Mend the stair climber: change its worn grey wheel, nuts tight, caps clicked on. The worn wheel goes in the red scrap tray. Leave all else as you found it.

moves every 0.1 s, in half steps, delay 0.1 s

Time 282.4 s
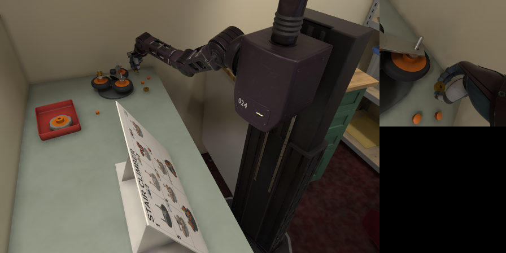C540 R434669561500600500442500581020t513523604i520556605m506556605r492534551l483533546e500629498

R455410468500478500500r500500498l500501498
R442420461500476500500
R437442458500478500500
R441460459500480500500m499494498r499501499l500501499
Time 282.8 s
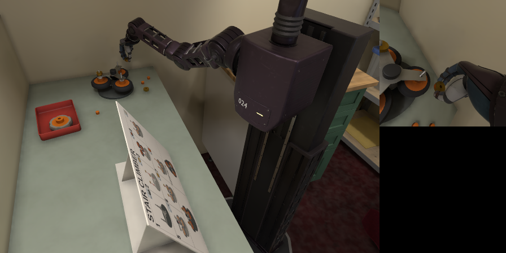C540 R424652555500600500430500571020t513524604i520556605m506556605r492534549l482534544e496623501

R455484468500486500500
R468496478499490501500
R486502488
R496502493r500501499
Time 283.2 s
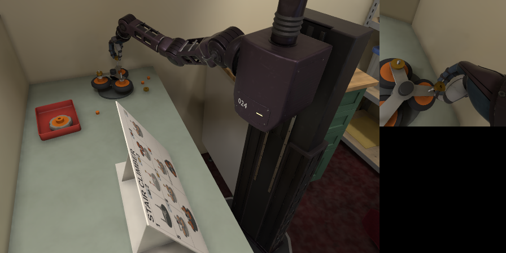C540 R415650550500600500424501565019t513524604i520556605m505556605r491535548l482535543e490618500

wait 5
R500498497
hold
hold
R500498497
hold
hold
